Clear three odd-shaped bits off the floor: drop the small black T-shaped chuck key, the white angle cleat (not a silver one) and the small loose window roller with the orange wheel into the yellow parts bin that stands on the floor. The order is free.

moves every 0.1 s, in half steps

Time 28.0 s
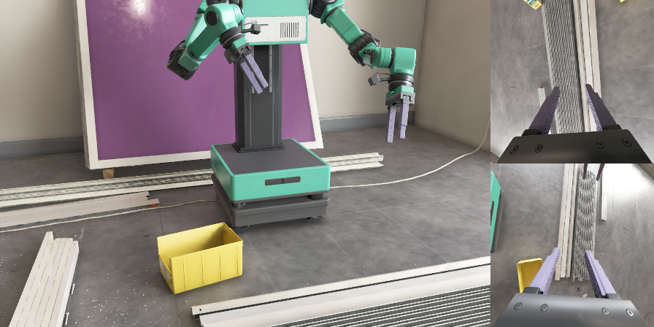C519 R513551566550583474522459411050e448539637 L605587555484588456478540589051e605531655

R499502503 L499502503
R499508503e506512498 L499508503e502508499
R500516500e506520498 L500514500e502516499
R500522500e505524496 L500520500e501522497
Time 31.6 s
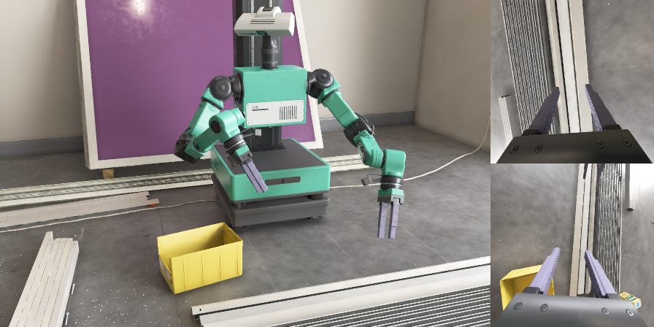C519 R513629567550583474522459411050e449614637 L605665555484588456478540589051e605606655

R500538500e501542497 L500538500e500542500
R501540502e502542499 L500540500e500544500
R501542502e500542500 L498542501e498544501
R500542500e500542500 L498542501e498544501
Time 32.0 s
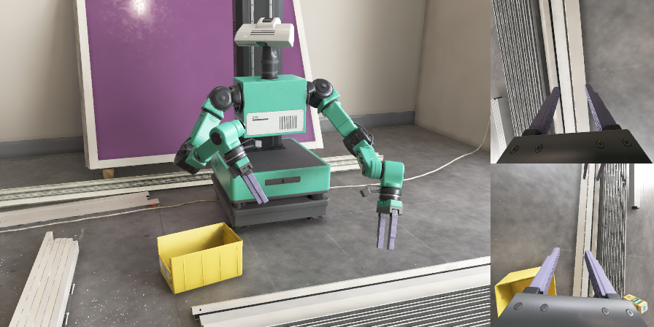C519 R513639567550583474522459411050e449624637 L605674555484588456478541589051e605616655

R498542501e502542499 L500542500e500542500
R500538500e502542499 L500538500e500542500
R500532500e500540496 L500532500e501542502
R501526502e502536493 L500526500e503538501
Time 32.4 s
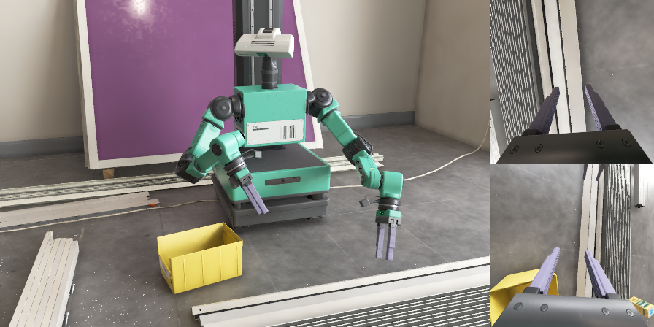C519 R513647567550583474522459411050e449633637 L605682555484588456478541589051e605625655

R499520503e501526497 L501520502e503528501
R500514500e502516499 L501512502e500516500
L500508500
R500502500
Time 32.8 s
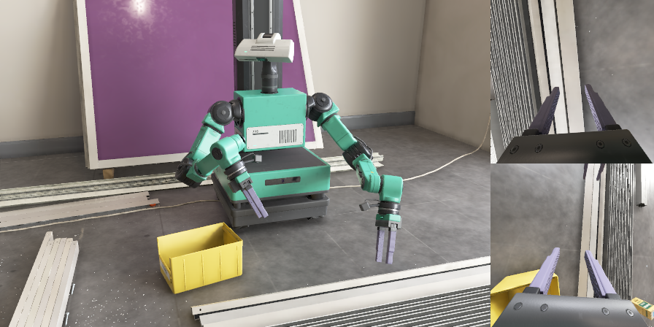C519 R513649567550583474522459411050e449637637 L605685555484588456478541589051e606629655

hold
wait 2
L499502498
L499506496
L499508496
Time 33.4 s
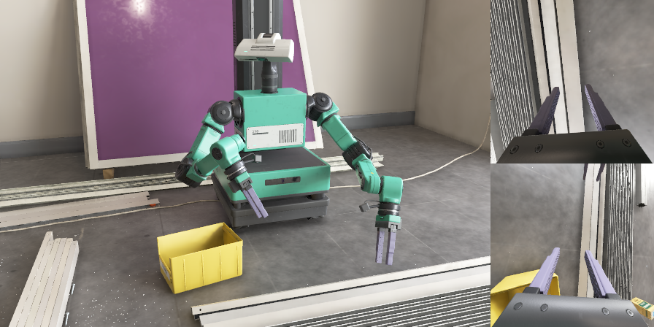C519 R513649567550583474522459411050e449637637 L604685554484588456478540589051e605629654

L499510496
L500510496
L500508494499500498500
L498508494
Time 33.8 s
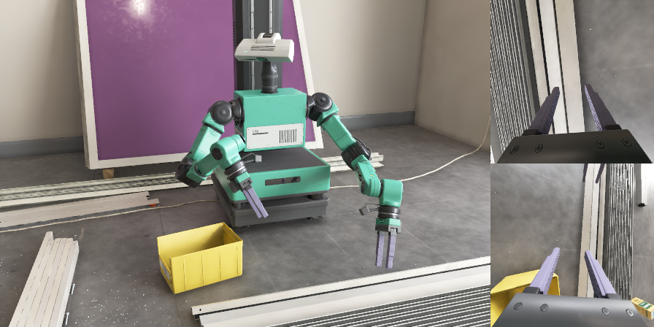C519 R513649567550583474522459411050e449637637 L604688553484588456478541589051e603629653

L499508496
L499508496
L498508494
L499510496
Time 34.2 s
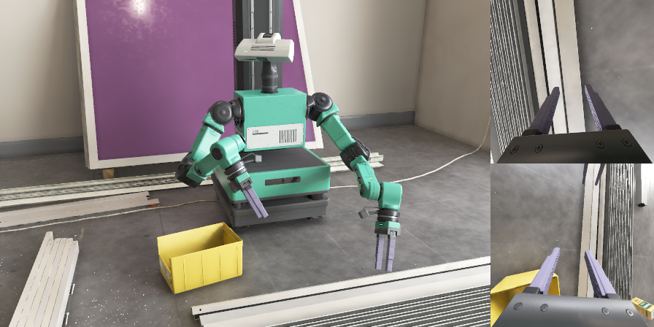C519 R513649567550583474522459411050e449637637 L604690552485588456478541589051e602628652

L499510496
L498508494
L498508494
L499508496
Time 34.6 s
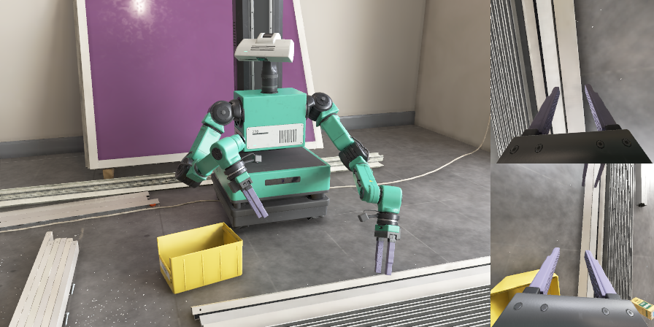C519 R513649567550583474522459411050e449637637 L604692551485588456478541589051e600628650

L499508496
L498508494
L500508494
L498508494
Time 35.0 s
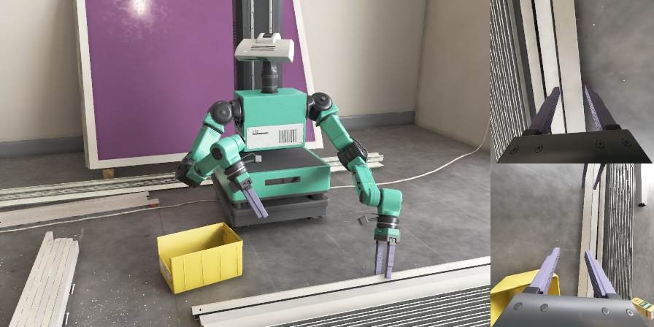C519 R513649567550583474522459411050e449637637 L603694550485588456478541589051e599627648

L498508494
L499508496
L501498502498500501497
L501498502498500501497
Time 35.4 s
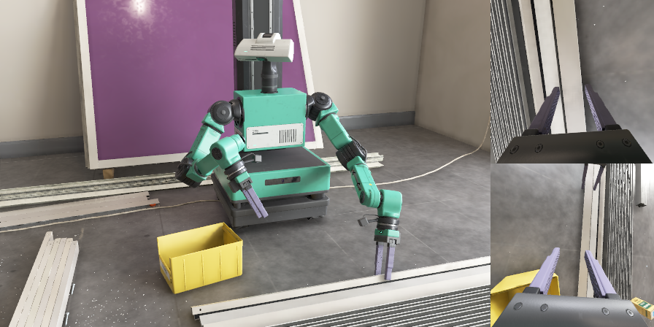C519 R513649567550583474522459411050e449637637 L603695550484589456478540589051e598626647

hold
hold
hold
hold
L500498500500498500493
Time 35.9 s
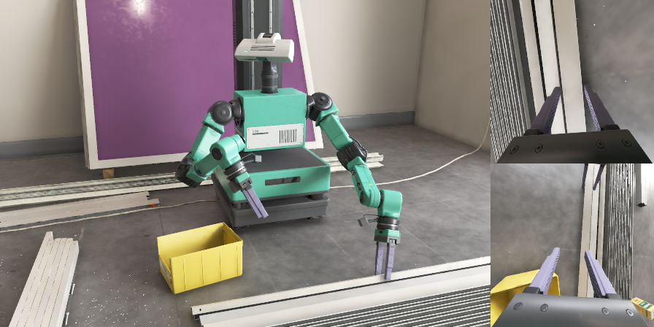C519 R513649567550583474522459411050e449637637 L603695550484588456478541589048e598627647

hold
hold
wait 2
L500502500
L500502500499500498460
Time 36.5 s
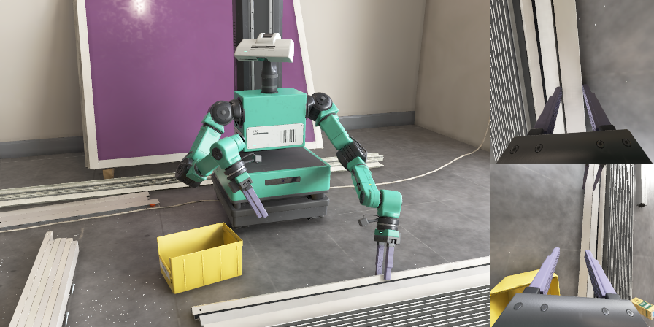C519 R513649567550583474522459411050e449637637 L603695549485588456477540589041e598627647

hold
hold
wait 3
L500498500
L498494501
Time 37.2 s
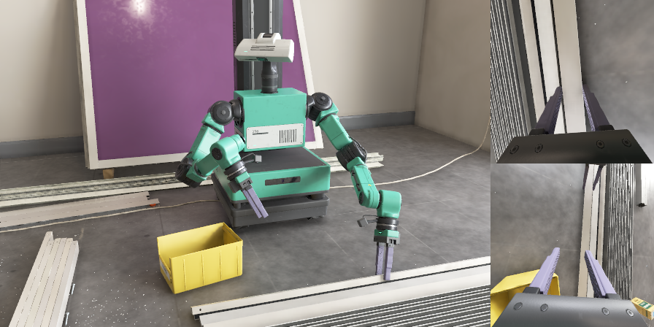C519 R513649567550583474522459411050e449637637 L603695549485588456478541589039e598627647

L499488503
L499480503
L499474503
L499470503
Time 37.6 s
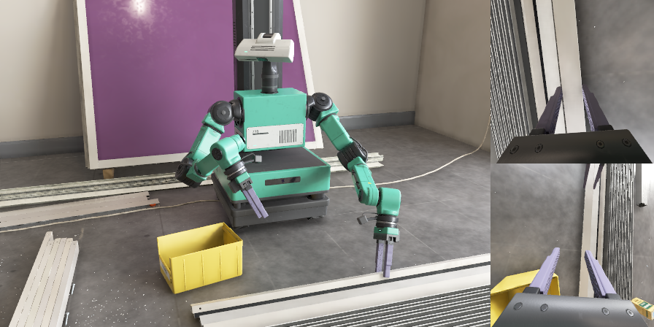C519 R513649567550583474522459411050e449637637 L603693550486589456478540589038e599628649

L500472504498502501500
L500474504
L501482502
L500490500
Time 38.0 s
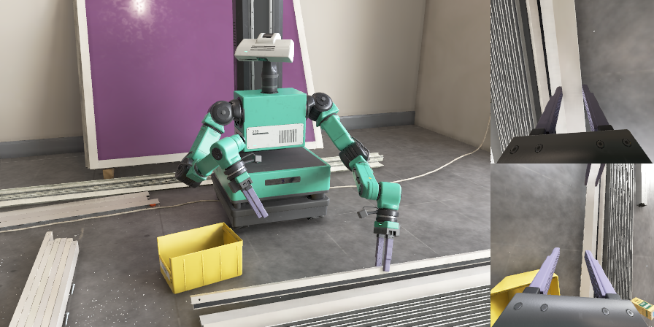C519 R513649567550583474522459411050e449637637 L603689551485588456478541589038e601628651

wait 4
L499492498
hold
hold
hold
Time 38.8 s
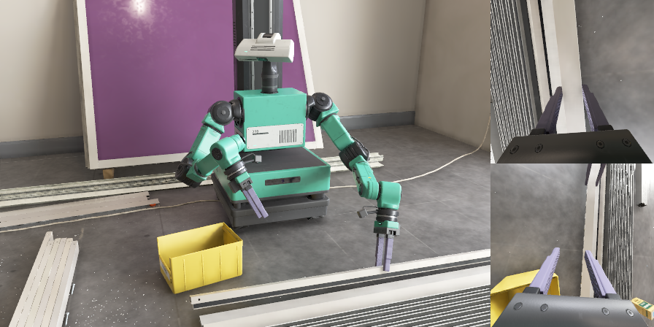C519 R513649567550583474522459411050e449637637 L603688551485588456478541589038e601628650

L485496500
L468496500
L447496502
L432498501
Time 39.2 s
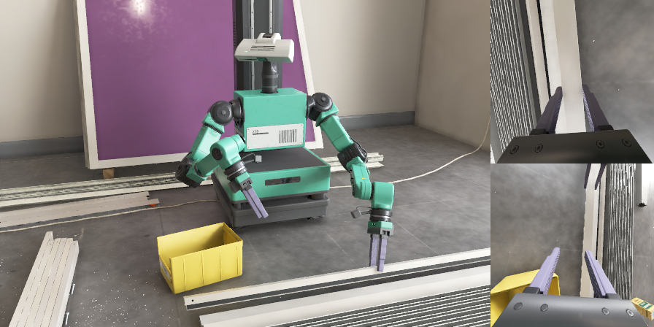C519 R513649567550583474522459411050e449637637 L596689551486589456477541589038e599630651

L421498501
L416498501
L416498501e476510499
L421498501498504501500e483504496
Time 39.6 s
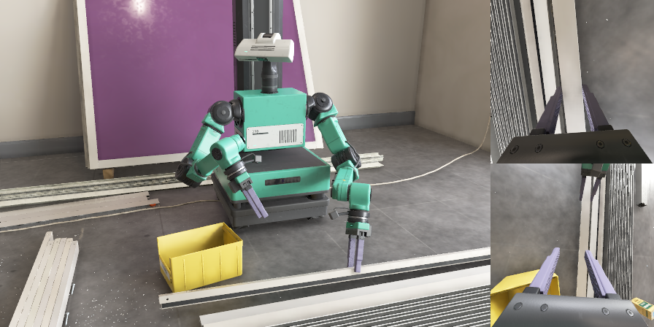C519 R513649567550583474522459411050e449637637 L579689551486589456477541588038e593633651

L436504502e493498494
L458510502e500496494
L479516502e502496495
L494518500501500502512e502496495
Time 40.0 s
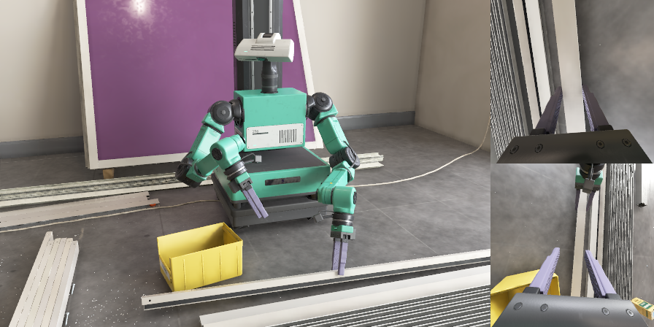C519 R513649567550583474522459411050e449637637 L569692551486589456479541589038e592633650

L500510500
L500500500
hold
hold
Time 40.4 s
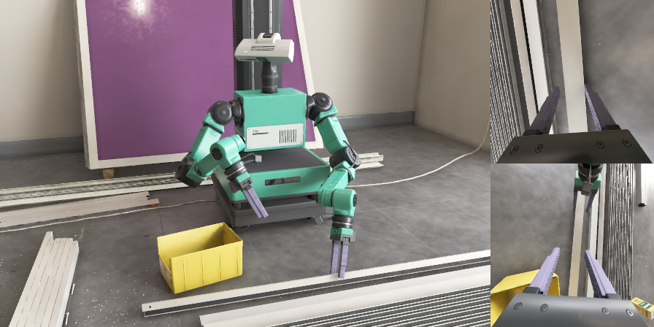C519 R513649567550583474522459411050e449637637 L568694551485588456478541589050e592632650

hold
hold
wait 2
L501500502
hold
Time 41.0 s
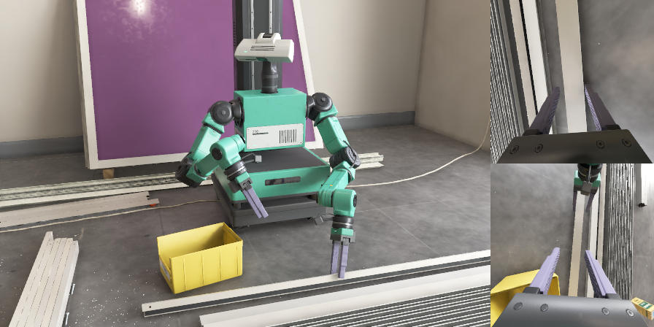C519 R513649567550583474522459411050e449637637 L569694551485588456478541589050e592632650

hold
hold
R518506497 L503482507
R537516496 L506462515
R552522495 L513444527
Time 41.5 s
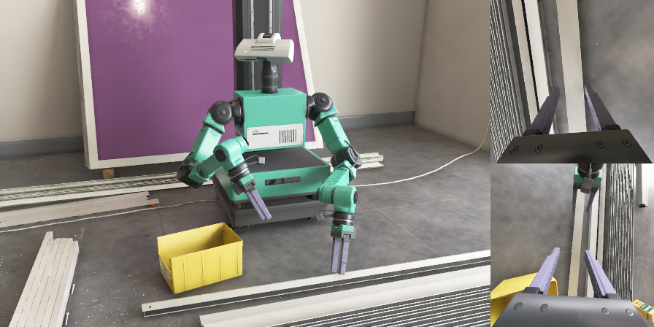C519 R517651566550583475522459411050e451637636 L569690553485588456478541589050e595633652

R559526492 L524434540
R563528490 L542440552
R565528491 L558452561500500500500e565494556
R564528492 L566460564
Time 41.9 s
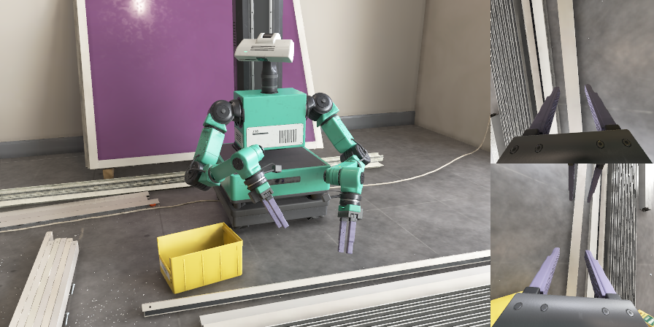C519 R530658564550583475522460411050e459639632 L578678563485588455478541588050e607633661

R564528492 L570462567
R564528492 L571464566
R564528492e532494483 L571464566
R563528490e522484474 L570464567
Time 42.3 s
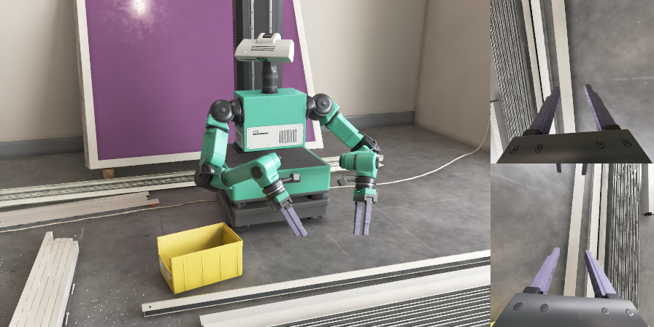C519 R544664562550583475522460411050e468639629 L593670577485588455478542588050e619629676

R561530491e525482475 L571464566
R558534490e525482477 L571466566501500502500
R556538489e529484480 L571466566
R549542487e529486480 L568466563
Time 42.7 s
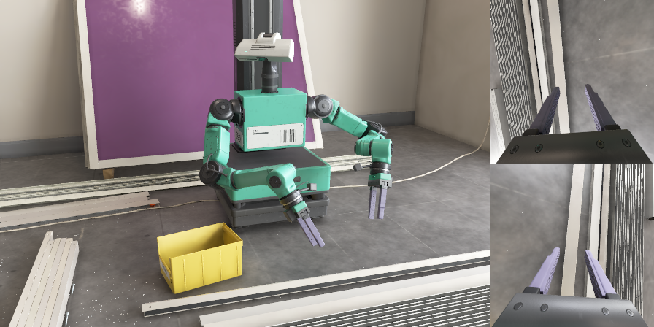C519 R557672559550583475522460411050e473635624 L609663592485588455478542588050e629616692

R544546487e528486484 L561468557
R537550485e530488488 L545474542e517422543
R531552486e530488490 L529480529e502476527
R525548488e529490493 L516490518
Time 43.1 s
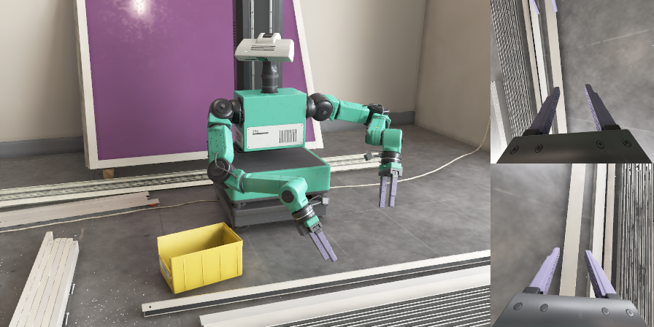C519 R565683556550583475522460411050e480632621 L619658601484588455478541588050e633602702

R518536491e524490495
R509520494e514494497
hold
hold
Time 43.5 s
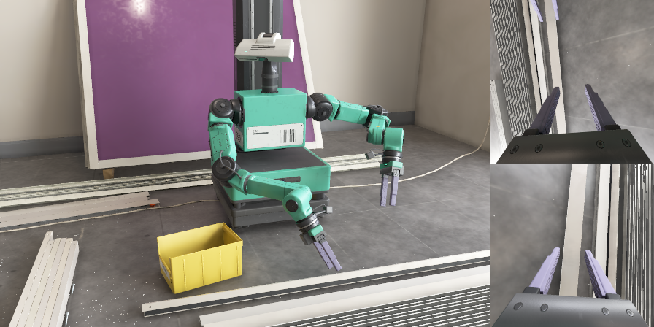C519 R568688555550583474522459411050e483631620 L620657602484588455478541588050e633603703

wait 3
R500498500
hold
hold
R502500499
R504504499
R504506499
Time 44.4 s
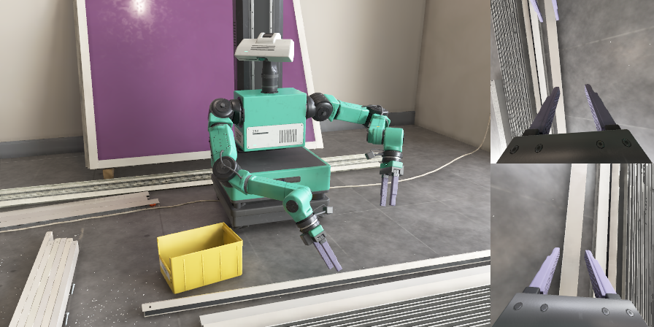C519 R568689554550583474522459411050e484631620 L620657602484588455478541588050e633603703

R506506498500502500500
R507506497
R506508498
R506508498
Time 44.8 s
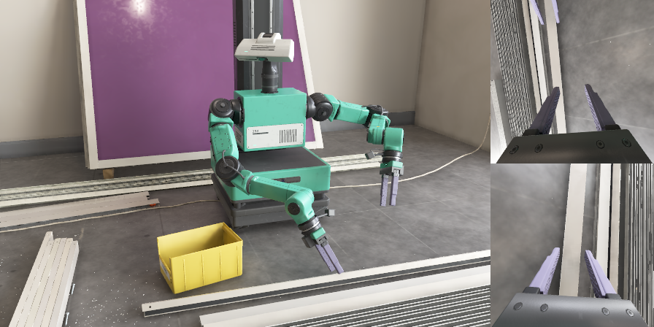C519 R569691554550583474521459411050e486630620 L620657602484588455478541588050e633603703

R506508498
R506506498
R505506496
R506508498
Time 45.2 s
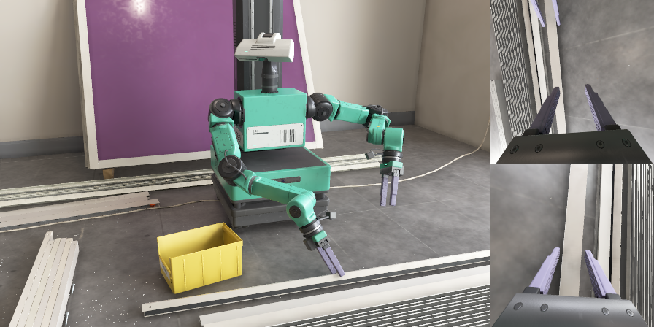C519 R570693553550583474521460411050e489630620 L620657602484588455478541588050e633603703

R506508498
R505508496e509492496
R507506495
R498498501
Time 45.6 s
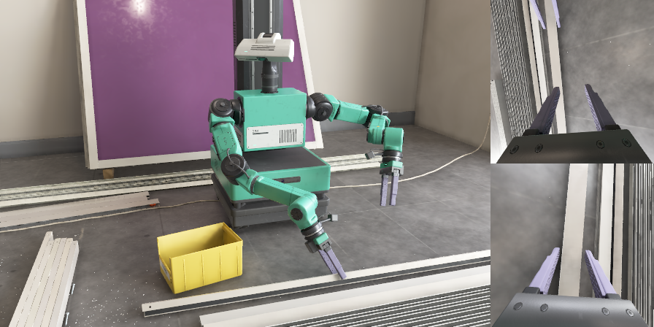C519 R571695553549583474521460411051e491628620 L620657602484588455478541588050e633603703

hold
hold
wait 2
R500498500
R500498500500500500492
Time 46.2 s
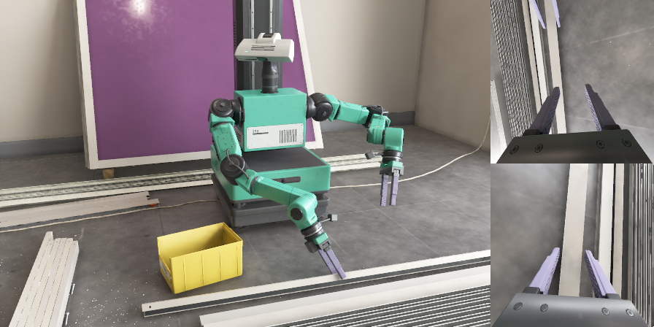C519 R571695553550583474521459411050e490629620 L620657602484588455478541588050e633603703

hold
hold
hold
hold
R502500499
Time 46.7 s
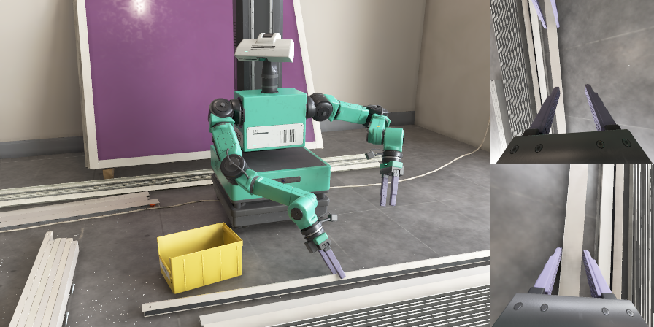C519 R571695553549583474521460411042e490629620 L620657602484588455478541588050e633603703

R502502499500500500460
R502500499500500500460
R500498500500500500460
R500500500500500500490
R500498500499500498490
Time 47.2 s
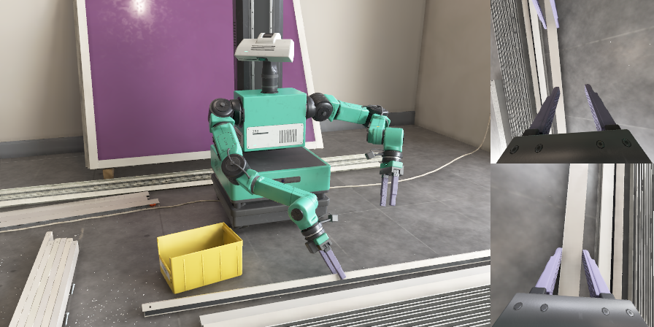C519 R572695553549583474521460411039e491628620 L620657602484588455478541588050e633603703

R499496503500500500490
R499492503500500500500
R499484503
R499474503
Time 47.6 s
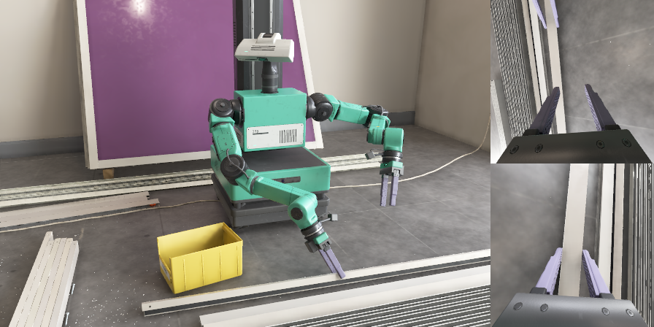C519 R571694553549583474522460411039e490629620 L620658602484588455478541588050e633603703

R500464504
R500458506
R498454507
R498456507
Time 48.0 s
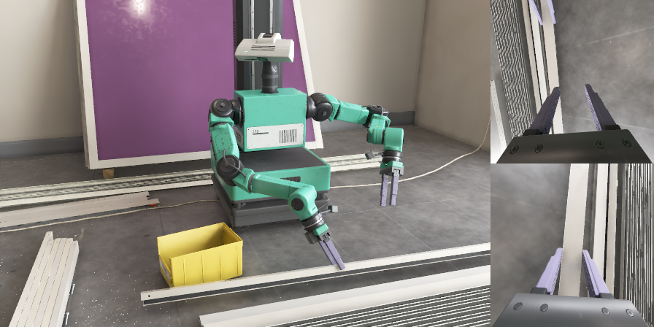C519 R571687554549583474521460411038e486629619 L620657602484588455478541588050e633603703

R500464506
R500472504
R499482503
hold
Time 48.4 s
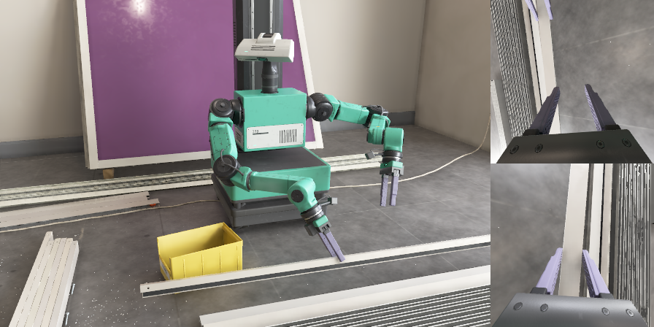C519 R571681555549583474521460411038e484629618 L620657602484588455478541588050e633603703

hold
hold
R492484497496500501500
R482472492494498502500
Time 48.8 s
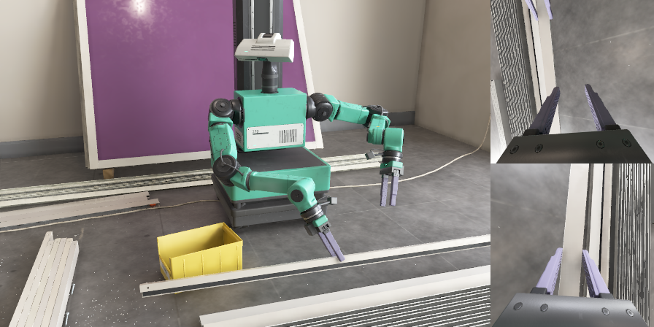C519 R570681555549583474522459411038e484629618 L620657602484588455478541588050e633603703

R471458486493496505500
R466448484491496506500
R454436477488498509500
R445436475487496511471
